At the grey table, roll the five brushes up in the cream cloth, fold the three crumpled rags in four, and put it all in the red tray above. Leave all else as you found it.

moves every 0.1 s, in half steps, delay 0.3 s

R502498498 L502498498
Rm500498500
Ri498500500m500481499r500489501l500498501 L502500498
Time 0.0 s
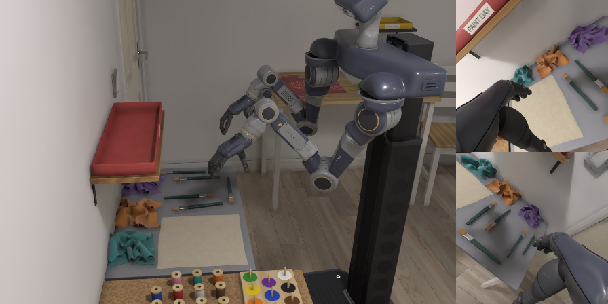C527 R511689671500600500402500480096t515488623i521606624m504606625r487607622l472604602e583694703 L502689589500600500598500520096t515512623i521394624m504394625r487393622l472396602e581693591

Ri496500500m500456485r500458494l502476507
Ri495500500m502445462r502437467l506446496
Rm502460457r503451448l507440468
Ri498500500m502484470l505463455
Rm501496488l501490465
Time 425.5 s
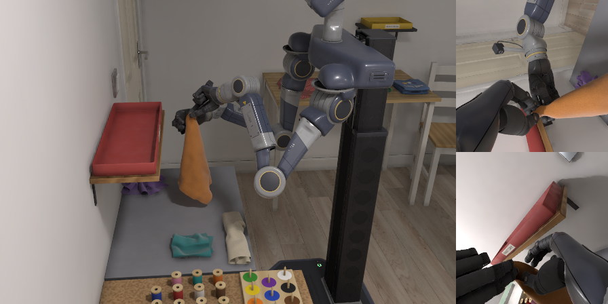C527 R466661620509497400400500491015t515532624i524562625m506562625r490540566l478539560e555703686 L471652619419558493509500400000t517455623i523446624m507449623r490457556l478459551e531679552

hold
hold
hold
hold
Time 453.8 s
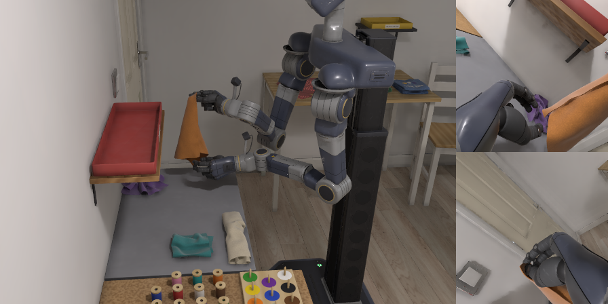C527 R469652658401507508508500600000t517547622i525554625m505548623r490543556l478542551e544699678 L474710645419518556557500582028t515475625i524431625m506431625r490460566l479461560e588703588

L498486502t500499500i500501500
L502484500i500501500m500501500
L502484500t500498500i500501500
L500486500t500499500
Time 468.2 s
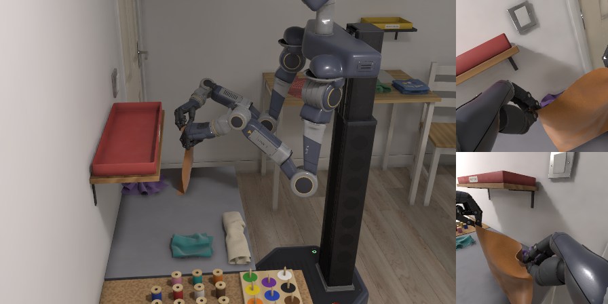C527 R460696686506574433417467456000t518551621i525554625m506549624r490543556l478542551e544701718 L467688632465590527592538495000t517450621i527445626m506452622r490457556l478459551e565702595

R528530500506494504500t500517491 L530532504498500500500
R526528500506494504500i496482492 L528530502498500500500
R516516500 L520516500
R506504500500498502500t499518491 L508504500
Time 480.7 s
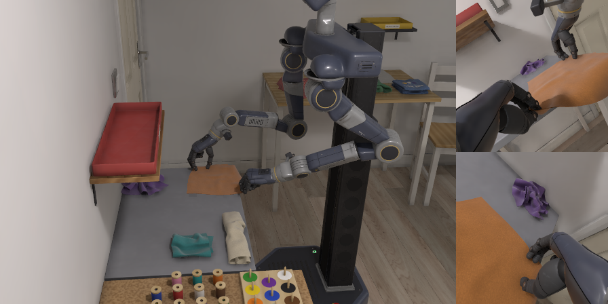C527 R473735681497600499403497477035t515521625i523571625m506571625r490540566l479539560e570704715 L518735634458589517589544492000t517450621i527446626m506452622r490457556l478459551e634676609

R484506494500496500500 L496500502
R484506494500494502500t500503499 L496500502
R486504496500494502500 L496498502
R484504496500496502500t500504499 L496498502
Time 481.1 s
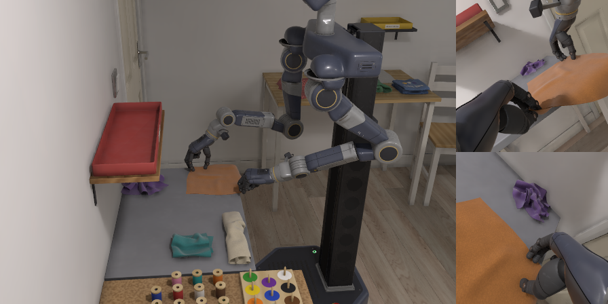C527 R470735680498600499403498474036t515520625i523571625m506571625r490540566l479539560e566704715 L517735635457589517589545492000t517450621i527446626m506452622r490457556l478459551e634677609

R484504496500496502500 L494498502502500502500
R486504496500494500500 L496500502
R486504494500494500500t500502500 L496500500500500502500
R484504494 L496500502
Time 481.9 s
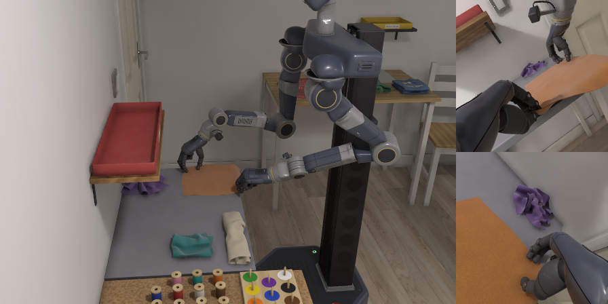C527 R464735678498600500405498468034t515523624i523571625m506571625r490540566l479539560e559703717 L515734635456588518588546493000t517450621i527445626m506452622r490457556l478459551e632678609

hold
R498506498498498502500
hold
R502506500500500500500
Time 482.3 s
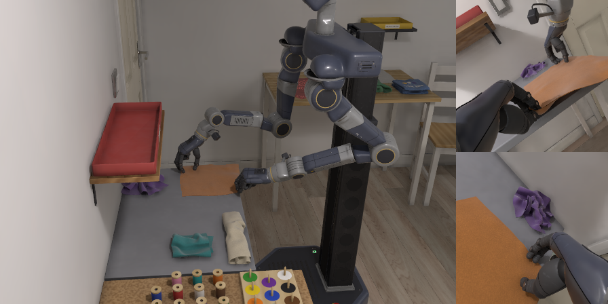C527 R461735678498600500406498465034t515522625i523571625m506571625r490540566l479539560e555703717 L514734636455587518588547493000t517450621i527445626m506452622r490457556l478459551e632679609

hold
hold
R506490504498500504500
R510476506496500508500t501502499
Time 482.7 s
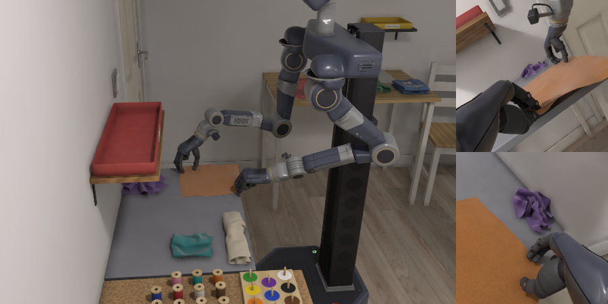C527 R460735677497600499407497464034t515522625i523571625m506571625r490540566l479539560e555703717 L514734636455587518588547493000t517450621i527445626m506452622r490457556l478459551e632679609

R516468508496500512500t500500499
R526470510496500512500t500499500
R538478514496500512500
R546484516496500512500
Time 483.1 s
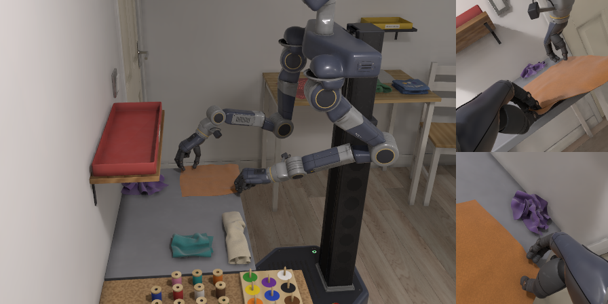C527 R461732678494600498407493464032t516524624i523571625m506571625r490540566l479539560e557703717 L513735636455587518588547493000t517450621i527446626m506452622r490457556l478459551e632679609

R556488520496500512500t500499500
R562490524496500512500
R564490522496500512500
R564492522494500512500e594472460
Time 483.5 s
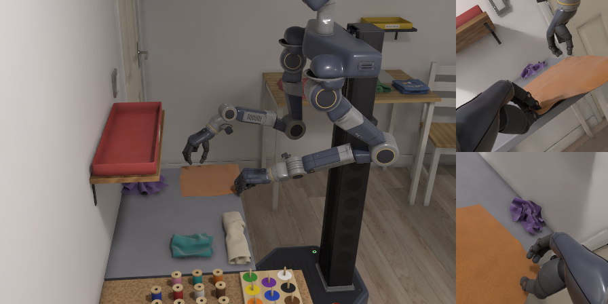C527 R470727681485599494408484465033t515523624i523571625m506571625r490540566l479539560e570704714 L513734636455587518588547493000t517450621i527446626m506452622r490457556l478459551e632679609

R562494520494500512500
R558496518496500512500
R556500516496498512500
R554504514496498512500 L500500500
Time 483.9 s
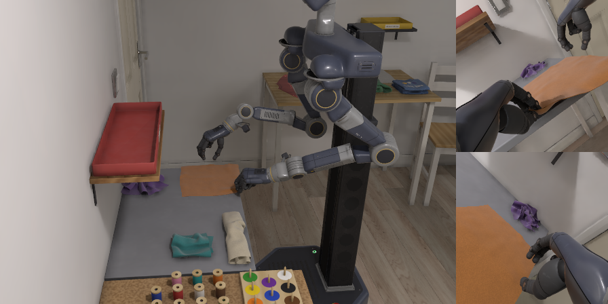C527 R483725686475596490410473466034t515522624i523571625m506571625r490540566l479539560e591699707 L513734636455587518588547493000t517450621i527446626m506452622r490457556l478459551e632679609

R552504512496500510500
R550506508496500510500
R550508508496500510500
R550508508496500510500
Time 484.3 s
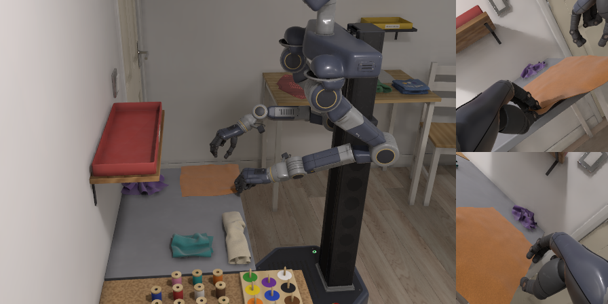C527 R496725690466593487413463466034t515522624i523571625m506571625r490540566l479539560e612688705 L513734636455587518588547493000t517450621i527446626m506452622r490457556l478459551e632679609

R548506508496500510500
R544506510496500510500
R528506508
hold
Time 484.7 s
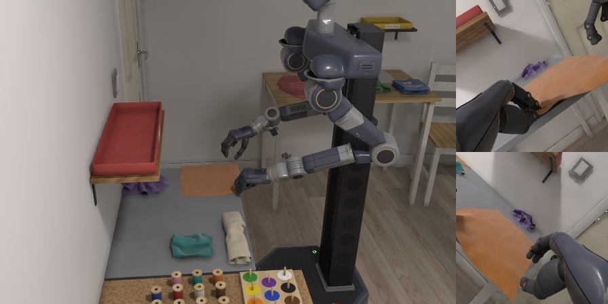C527 R507726691458590484417455467034t515522624i523571625m506571625r490540566l479539560e624677719 L514734636455587518588547493000t517450621i527446626m506452622r490457556l478459551e632679609

hold
hold
hold
hold
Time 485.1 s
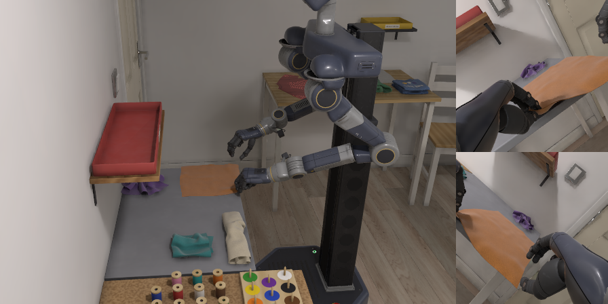C527 R510727693456588483418453468034t515522624i523571625m506571625r490540566l479539560e625672730 L513734636455587518588547493000t517450621i527446626m506452622r490457556l478459551e632679609

hold
R500500500
hold
hold
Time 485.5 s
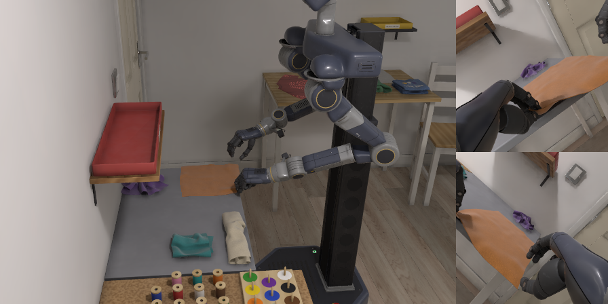C527 R510727693456588483418453468034t515522624i523571625m506571625r490540566l479539560e625673730 L514734636455587518588547493000t517450621i527446626m506452622r490457556l478459551e632679609

R504508492498504506500
R510520490496508512500
R512528494496510512500
R510526494496510512500e448504570
R506522494498506508500e466510534
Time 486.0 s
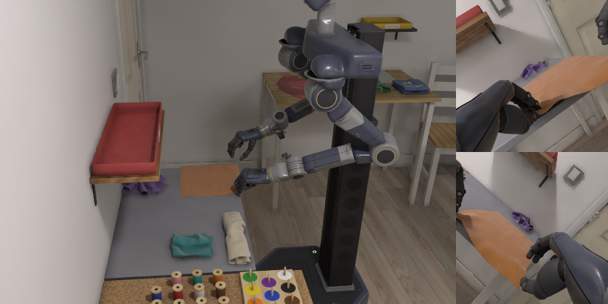C527 R511728691453587483419450470034t515522624i523571625m506571625r490540566l479539560e624672734 L514734635455587518588547493000t517450621i527446626m506452622r490457556l478459551e632679609

R502522494
R498524498
R498524500t500501500
R496516500t500505499i500498499m500498499r500500499l500500499
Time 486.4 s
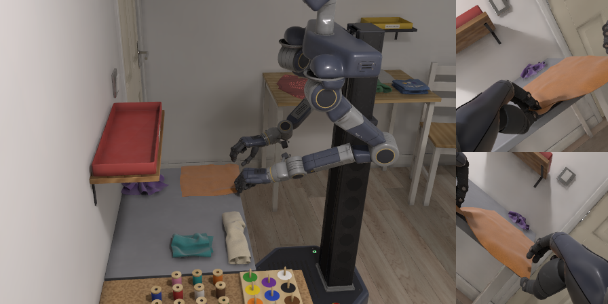C527 R512734691446583484421444476034t515522624i523571625m506571625r490540566l479539560e612673753 L513735636455587518588547493000t517450621i527446626m506452622r490457556l478459551e632679609

R492506498t500502500i500498500m500498500r499500500l501500500
R492500498t500505499i500498500m500497499r500500499
R492500500t501511498i500495500m500494499r500500497l500500498
Rt500501500i500499500m500499500r500501500l499500500
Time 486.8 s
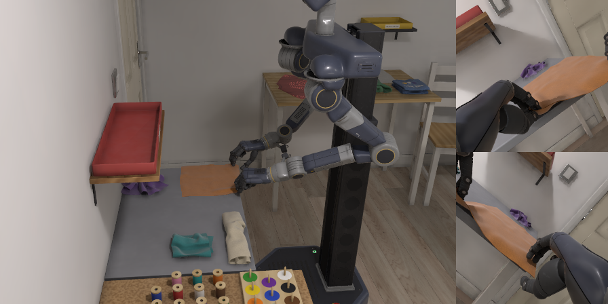C527 R511738690447583484421444476030t515525624i523570625m506570625r490540566l479539559e610675753 L513734636455587518588547493000t517450621i527446626m506452622r490457556l478459551e632679610

Rt499495501i500501500m500502501r500500501l500500501
hold
Rt500501500i500499500m500499500l501500500
R500498498t501511498i500495499m500494498r500500498l500500498
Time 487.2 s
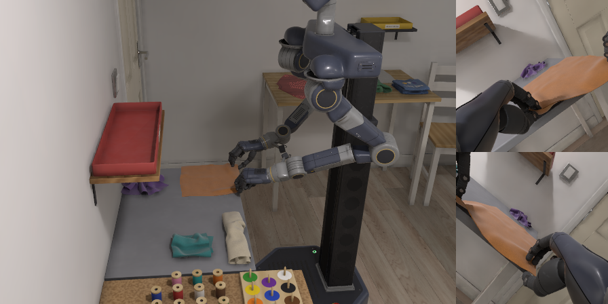C527 R510738690447583484421444476025t515528624i523568625m506568625r490540565l478539559e610676752 L514734636455587518588547493000t517450621i527446626m506452622r490457556l478459551e632679610

Rt500502500i500501500m500499500r499500500l500500499
Rt500507499i500497500m500497500r500500499l500500499
Rt501512497i499494499m500494499r500500497l501501498
R500498500t502517495i499490498m499491497
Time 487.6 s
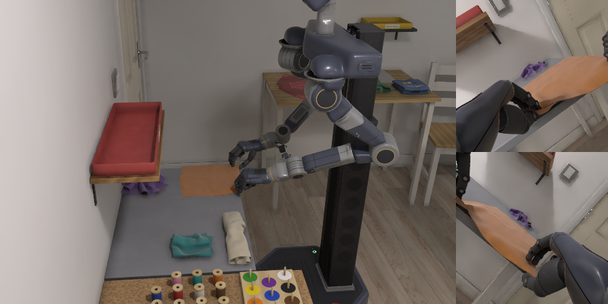C527 R510738690447583484421444476019t516532623i523566624m506565624r490540565l479539558e610676752 L514734636455587518588547493000t517450621i527446626m506452622r490457556l478459551e632679610

Rt501514495i499492498m499492497r500500497l501501497
R500498500t501509497i500494499m500494498r500500497
R500498500l500500498
Rt500506498i499494498m500496499r500500497l500500498
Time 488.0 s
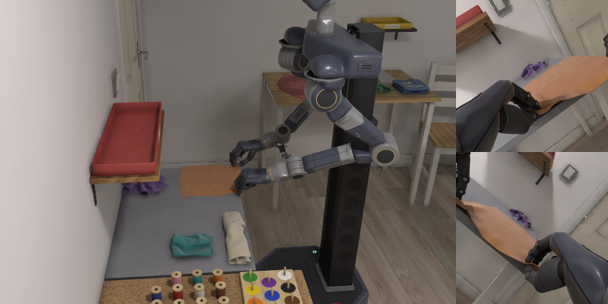C527 R510737690446583484421444476000t517544620i523560624m506558622r490540562l479540556e610676752 L514734636455587518588547493000t517450621i527446626m506452622r490457556l478459551e632679610

R500498500t500507497i499493498m500495499l500500498
Rt500508497i499493498r500501498l500501498
R500498500i499493498r500501498l500501498
Rt500509497i499493498m499495498
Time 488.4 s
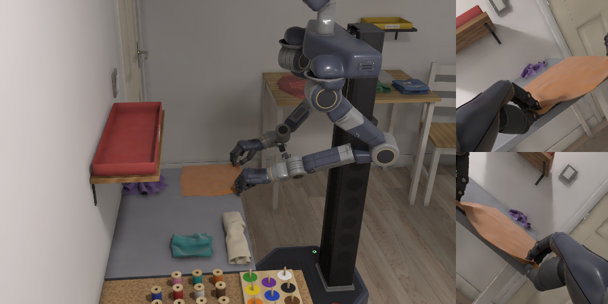C527 R510737690447583484421444476000t517545620i523559624m506556622r490540559l479540554e611676752 L514734636455587518588547493000t517450621i527446626m506452622r490457556l478459551e632679609

R500498498i499492498r500501499l500501499
R500498498t500510496m500494498
Rm500494498r499502499
Ri499492497
Rt500511496
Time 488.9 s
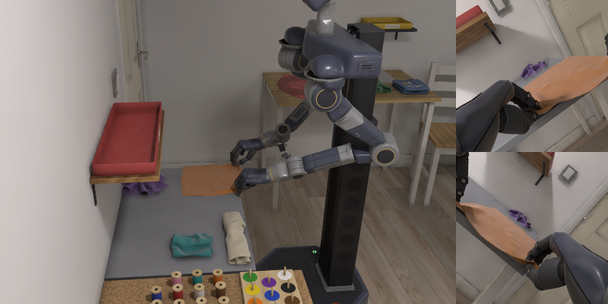C527 R510736690447583484421444475000t517545621i523558624m506555623r490541557l478542551e611675751 L514734636455587518588547493000t517450621i527446626m506452622r490457556l478459551e632679610

Ri499492497
Rm500494497
Rt500511495i498491497
R500500500t500512495m500493497
hold
hold
Rm499493497
Ri498491497
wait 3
Rt501513494i499491496
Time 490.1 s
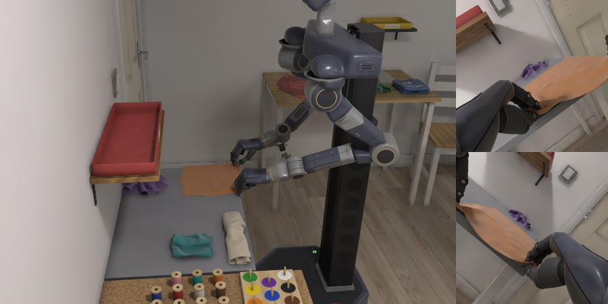C527 R510736690447583484421444476000t517545622i523556625m506554624r490543556l478542551e611675752 L514734636455587518588547493000t517450621i527446626m506452622r490457556l478459551e632679610

Le498500492
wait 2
Ri498491497
Re506500494 Le500502492
Re520500476
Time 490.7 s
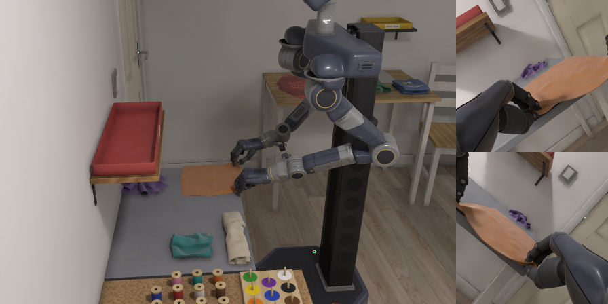C527 R510736690447583484421444476000t517545622i524556625m506554624r490543556l478542551e611675752 L514734636455587518588547493000t517450621i527446626m506452622r490457556l478459551e632679608

Re528500462
Re526500460
Re522500464
R500500500e518500468
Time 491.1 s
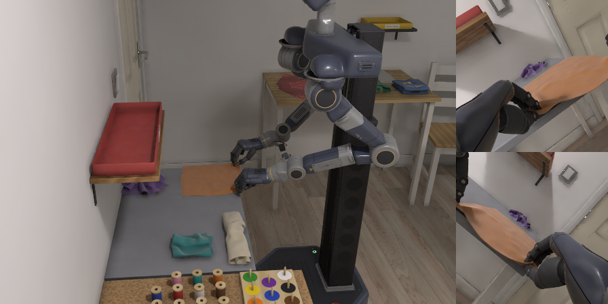C527 R510736690446583484421444476000t517545622i523556625m506553624r490543556l478542551e613675749 L513734636455587518588547493000t517450621i527446626m506452622r490457556l478459551e631679607

Re516502470
R492488498502500496500 L494490500496498498500
R482474498502502490500 L488478500492496496500
R476466498504504486500 L484472500488494496500
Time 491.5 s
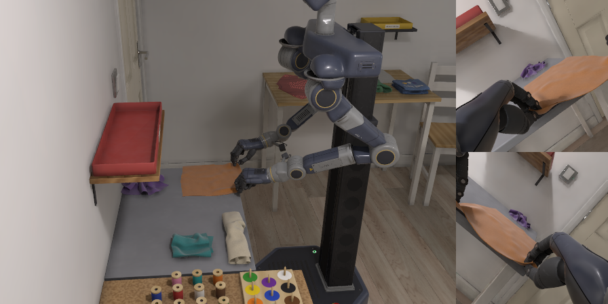C527 R510736690446583484421444476000t517545622i523556625m506553624r490543556l478542551e618675741 L514734636455587518588547493000t517450621i527446626m506452622r490457556l478459551e631679607

R476466498504502484500 L484472500488494494500
R476464496504502486500e500514404 L482470500490496494500
R474466496504502486500e486518410 L478470500492496494500
R472468498502502486500e472524416 L474472498494498492500e474514536
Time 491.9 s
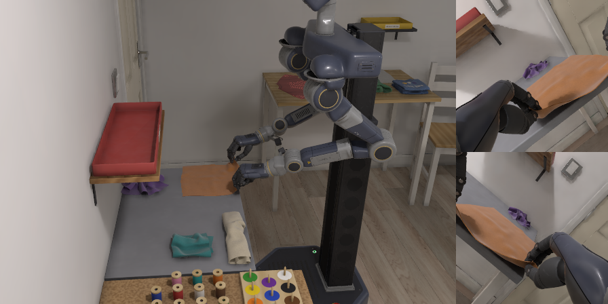C527 R507731690453587487416451476000t517545622i523556625m506553624r490543556l478542551e623676727 L511730636457590510589544492000t517449621i527446626m506452622r490457556l478459551e631679616

R468470496502500486500e462530430 L472472498496498488500e464526524
R466470496504500484500e450538456 L468470498496500486500e454538510
R464472498504500484500e442546486 L464472496498500486500e444548494
R464474498504500486500e436550502 L464474496498500486500e434552486
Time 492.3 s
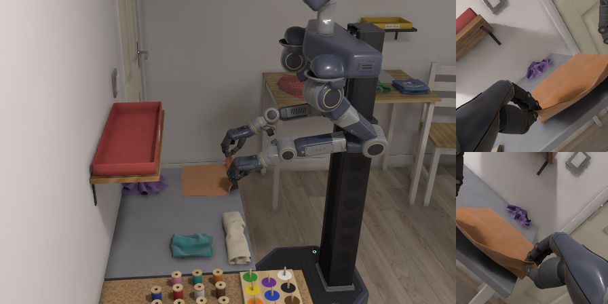C527 R500723689464593490411463476000t517545622i523556625m506553624r490543556l478542551e618682702 L505723635464593504593537492000t517449621i527446626m506452622r490457556l478459551e625682629

R464476496504500486500 L464474498498500486500
R464478496502500486500 L464478498500500484500
R462484496502500484500 L464484498500500484500
R462488496504500484500 L462490498500500484500
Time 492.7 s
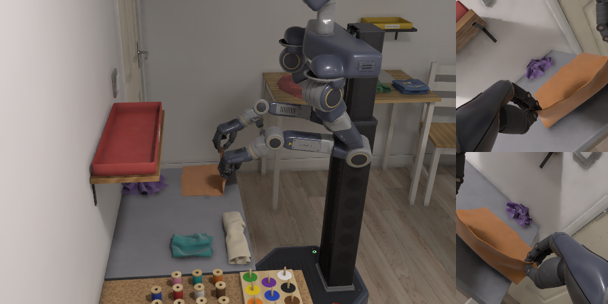C527 R493718689473596493407473475000t517545622i523556625m506553624r490543556l478542551e608690700 L499718634473596502596527492000t517449621i527446626m506452622r490457556l478459551e616690628

R462490496504500486500 L462492498498500486500
R462494496504500486500 L462494496498500486500
R464496496504500486500 L464496496500500484500
R464500496504498486500 L466500496500500484500
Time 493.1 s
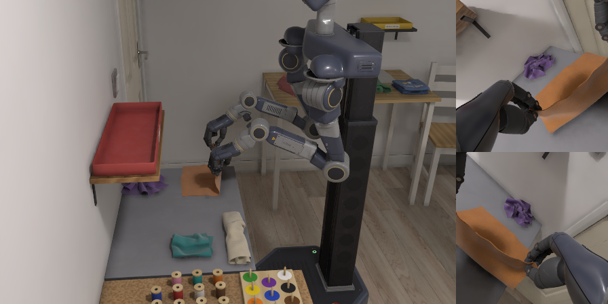C527 R484715688486599496404485475000t517545622i523556625m506553624r490543556l478542551e585702708 L490715634485599501599515492000t517449621i527446626m506452622r490457556l478459551e591702616

R464504496504498486500 L466504498498500486500
R466508498504500486500 L466508498498500486500
R466512498502500486500 L466512498500500484500
R468514498502500486500 L468514498500500486500
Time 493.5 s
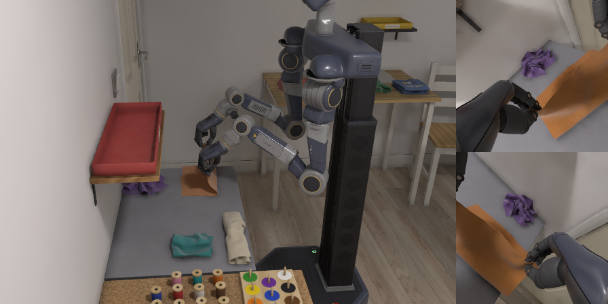C527 R477715688496600500404496474000t517545622i523556625m506553624r490543556l478542551e570704715 L483715633496600501600504492000t517449621i527446626m506452622r490457556l478459551e574704602

R470514498504500486500 L470514498498500488500
R474516498504500488500 L474516498498500488500
R476518498502500490500 L476518498500500490500
R480520498502500492500 L480520498500500490500
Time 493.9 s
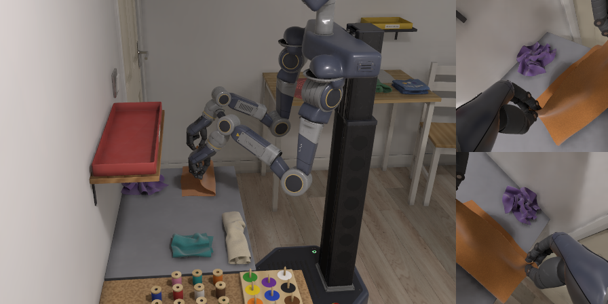C527 R469718687508600503404509474000t517545622i523556625m506553624r490543556l478542551e552702721 L475719632509600499599491492000t517449621i527446626m506452622r490457556l478459551e555699592

R482520498502500492500 L484520500500500492500
R484520498502500492500 L486520498500500492500
R486520500502500494500 L486520498500500492500
R488518500502500494500 L488516498498500494500
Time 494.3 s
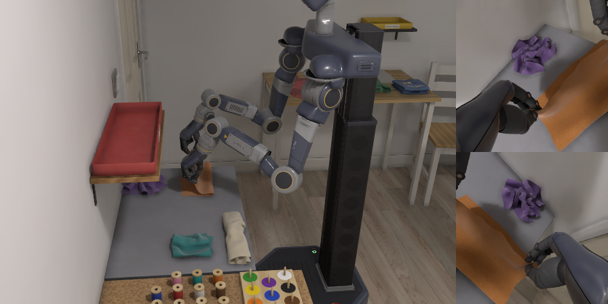C527 R465722687515599504405516474000t517545622i523556625m506553624r490543556l478542551e546701722 L470722632516599499598484492000t517449621i527446626m506452622r490457556l478459551e550697590

R490516498502500494500 L490514500498500496500
R492512498 L492514500500500496500
R494512500500500496500 L494514498500500496500
R494512500 L496512498500500496500
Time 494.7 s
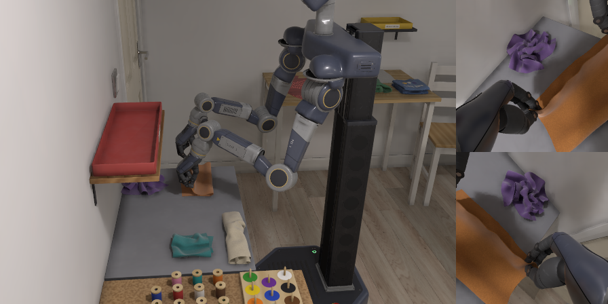C527 R462727687521598506406522474000t517546622i523556625m506553624r490543556l478542551e541699723 L468727632521598498597479492000t517449621i527446626m506452622r490457556l478459551e545695590

R494512500502500496500 L494512500500500496500
R496508500
L500502500i494514494
hold
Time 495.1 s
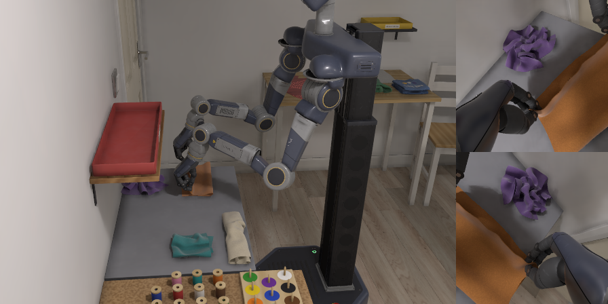C527 R460730686524597507407525475000t517546622i523556625m506553624r490543556l478542551e538698723 L466730631525597498596475492000t517449621i527446626m506452622r490457556l478459551e543694590

hold
hold
hold
hold
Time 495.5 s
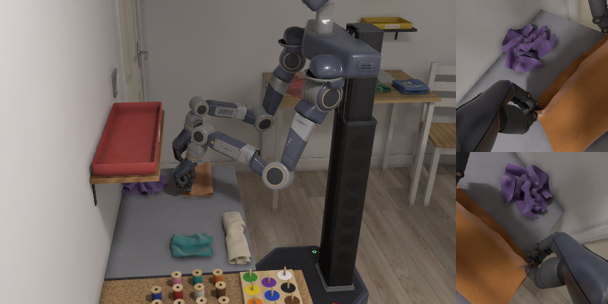C527 R459731686525597507407526475000t517546622i523556625m506553624r490543556l478542551e537698723 L465731631525597498596474492000t517449620i526446626m506452622r490457556l478459551e543694590

L504500500
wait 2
L502498500
hold
R502500500 L500500500
R500504500 L500504500
R498508500 L498506500
R498506500 L498506500e492494494
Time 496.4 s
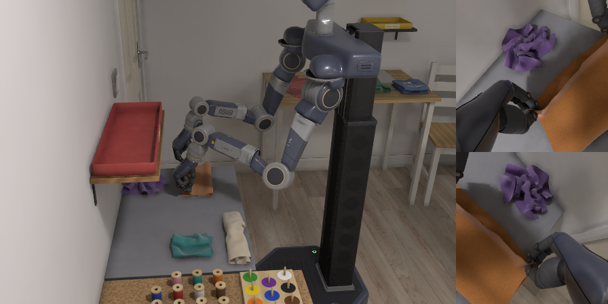C527 R459731686525597507407526475000t517546622i523556625m506553624r490543556l478542551e537698723 L466731631525597498596474492000t517449620i526446626m506452622r490457556l478459551e543694590

R498504500t500512495 L496504500t502485492i495514494m499506497
R496502498t499505498i499495498m500497498r500499502l500499501 L496504498t500495497i496508496m500501500r500502502l500501501
R496500498t499493502i500501500m500504501r500498506l501499504 L496502500t499510503i498499499m500492503r500501504l501502506
R496498498t498488502i501504500m500507501r500498509l501498505 L496498500t499517504i499495499m501488503r500502505l501502505
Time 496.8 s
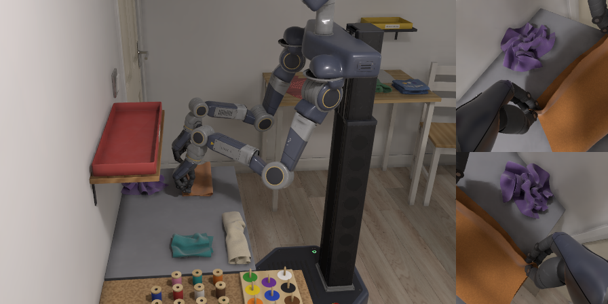C527 R459732686525597507407526475000t517546622i523556625m506553624r490543556l478542551e537698723 L465732631526597498596474492000t517449620i526446626m506452622r490457556l478459551e542694590

R496498498t498484502i501507500m500510501l500499503 L496498500t499520504i498495499r500501504
R496498498r500500504l500500502 L494498500t498522503i498494499m501489502r500500502l500500502
R496498500t500493501i500506501m500506501l500500502 L494496500t499509501m500494501r500500502
R496496500500500502500 L496494500t500504500i500495500m500494500r500500502l500500502
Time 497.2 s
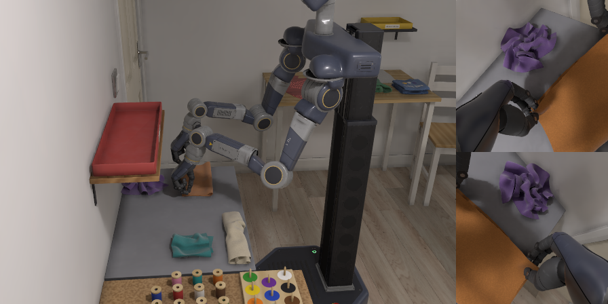C527 R457732686525597507407526475006t515537623i524558625m506559625r490540563l479540555e536697723 L464733631526597498596474492001t516459623i525442625m506444624r490459561l479461556e541693589

R496490500498500504500t500497500i500503500m500503500l500500502 L498492500500500504500t500501500i501496501m500495500r500500502
R496484500498500506500i500502500 L498486500500500506500r500500502l501500502
R498480500498500508500t500498500i500502500m500502500 L498480498500502508500t500502500i500498500m500498500
R500478502496496510500i500502500l501499501e508502510 L500476492502502510500
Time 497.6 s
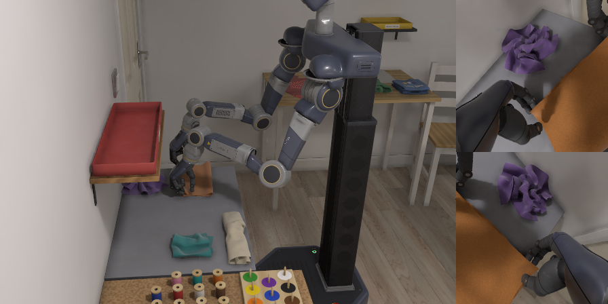C527 R456732686524597507407525475023t515528625i524566626m506566626r490541566l478540558e535697723 L462732631525597498596475492022t515472624i523435625m506435625r490459564l478461558e540692589

R504478504496492512500t500498500i500502500m500502500 L506476490502504512500t500502500i500498500m500498500r500501501
R506482506496486514500 L510476486502506512500
R510486506494480514500t500498500i500501500 L514476480502508512500t500502500i500498500
R512488508492474514500i500501500m500501500 L516478474502510512500
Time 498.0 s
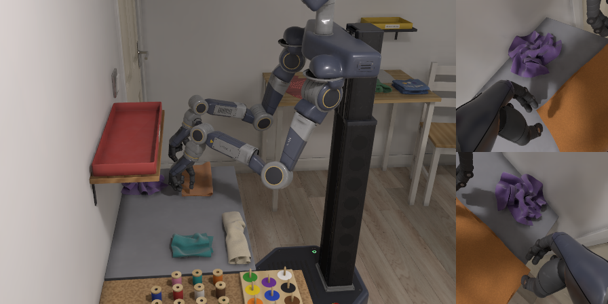C527 R455727686516599505406517471028t515525624i524568626m506568625r490540566l479539559e537697724 L462727630517598499598483490028t515474624i524432625m507432625r490459565l479461560e543693588

R512488510492472514500i500502500m500501500 L518480472502510510500i500499500m500499500
R512490510492472514500i500501500 L518480472502510510500
R514490510492472514500t500498500i500501500m500502500 L518480474502512510500t500502500i500499500m500498500
R514492510492470512500i500501500 L520482474502512510500i500499500
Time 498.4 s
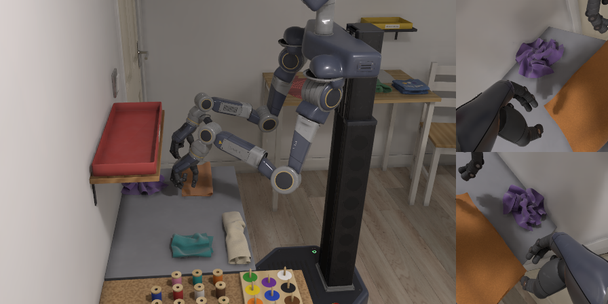C527 R457725688505600501411505454031t515524624i524570626m506570625r490540566l479539559e544700725 L464722625509600499598491483031t515476624i524430625m507430625r490460566l479461560e551697587

R514496510492470512500m500501500 L520484472502512510500i500498500
R514500510490470510500 L518486474502512510500
R514502508488468510500 L518488474502514508500t501501500m500499500
R514506508486466510500 L518490474502514506500
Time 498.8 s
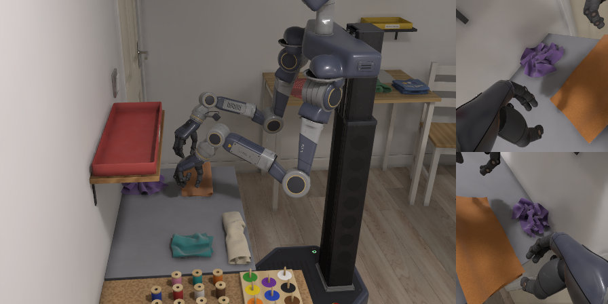C527 R459723689495600495424493435034t515522624i524571626m506572625r490540566l479539559e550701725 L468719619500600501597500474034t514478624i524429625m507429625r490460566l479461560e559699588

R516508506484466510500 L518490474502514506500t500502500i500499500m500499500
R516508508486468508500 L520490474502514506500t500501500
R516508508486468508500i500501500m500501500 L520490472504512506500t500501500i500499500m500499500
R514506508486466508500 L518490472504512506500t500501500i500499500
